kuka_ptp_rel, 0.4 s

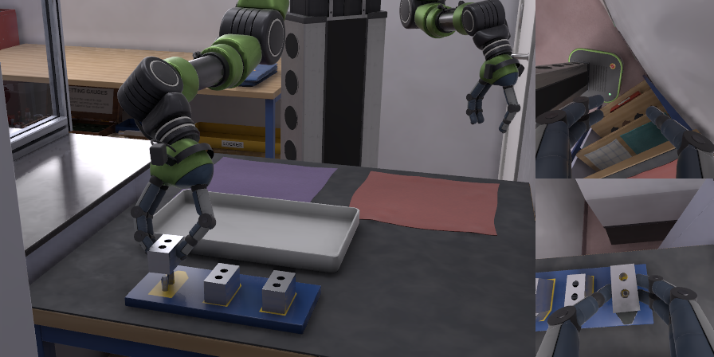R joints 54 33 58 46 -73 62, 557 -721 72, 37 -37 -85, -70 -71 1, 24, tips 0 -21 144, 12 20 146, -12 20 146. L joints -17 -39 138 -11 -63 -156, 278 168 69, -3 -6 -100, 100 6 -3, 57, tips 0 38 146, 12 -36 146, -12 -36 146. Torso joints 727. Base. Camera 1398 -1026 493, -82 45 -34, 48 88 0

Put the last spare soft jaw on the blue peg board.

R: PTP_REL {A1 -0.25, A2 -0.82, A3 0.22, A4 0.14, A5 1.69, A6 0.19}
R: GRIP(9.8)
L: GRIP(57.6)
